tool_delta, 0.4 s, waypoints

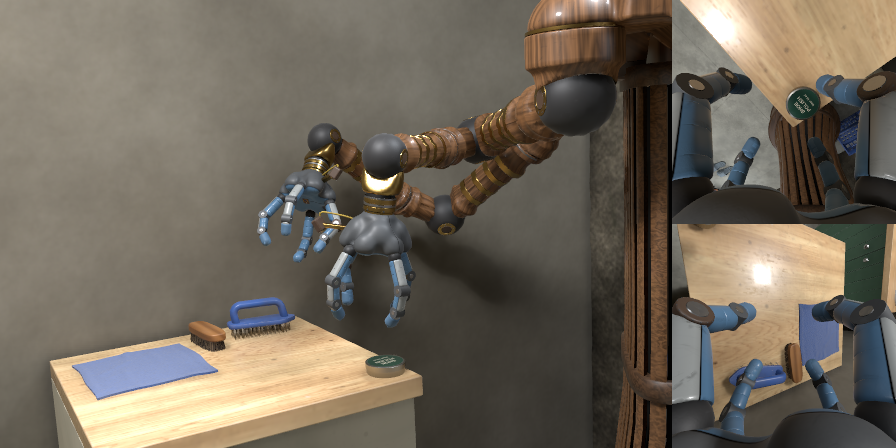R -109 244 1579, -28 77 -58, -95 -15 28, 99, tips 0 -60 179, 60 0 179, 0 59 179, -60 0 179. L 42 334 1320, -15 99 5, -56 -13 82, 112, tips 0 66 179, 66 0 179, 0 -66 179, -65 0 179. Camera 476, -1 13 99, 100 6 0

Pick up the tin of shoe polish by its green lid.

R516492541513516459500t500500500i501500500m500501500r499500500 L445511567515489499501t500500500i500500500m500500500r500500500
